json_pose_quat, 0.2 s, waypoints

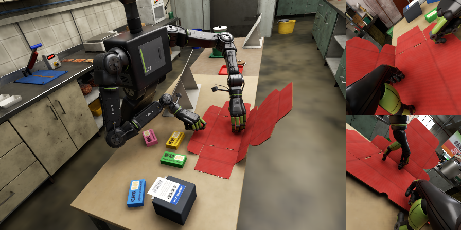R 330 -23 797, 21 4 -98, 96 18 21, 27, tips 16 17 107, 16 76 107, 6 43 74, -10 40 66, -22 39 60. L 474 104 798, 0 0 -100, -51 86 1, 72, tips 15 -3 124, 21 -91 126, 4 -90 125, -13 -92 122, -27 -93 108. Base. Camera 782 -686 1455, -55 62 -56, 80 59 -14
{"right": {"position": [0.330, -0.023, 0.797], "rotation": [0.069, 0.635, 0.765, 0.082], "gripper": 0.027, "thumb": [0.016, 0.017, 0.107], "index": [0.016, 0.076, 0.107], "middle": [0.006, 0.043, 0.074], "ring": [-0.010, 0.040, 0.066], "little": [-0.022, 0.039, 0.060]}, "left": {"position": [0.474, 0.104, 0.798], "rotation": [0.002, 0.262, -0.965, -0.002], "gripper": 0.072, "thumb": [0.015, -0.003, 0.124], "index": [0.021, -0.091, 0.126], "middle": [0.004, -0.090, 0.125], "ring": [-0.013, -0.092, 0.122], "little": [-0.027, -0.093, 0.108]}, "base": [0.000, 0.000, 0.000]}

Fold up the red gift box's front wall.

{"right": {"position": [0.331, -0.023, 0.784], "rotation": [0.069, 0.635, 0.765, 0.083], "gripper": 0.028, "thumb": [0.016, 0.017, 0.106], "index": [0.016, 0.076, 0.108], "middle": [0.006, 0.044, 0.074], "ring": [-0.011, 0.040, 0.066], "little": [-0.021, 0.039, 0.059]}, "left": {"position": [0.472, 0.104, 0.786], "gripper": 0.073, "middle": [0.004, -0.091, 0.126]}}
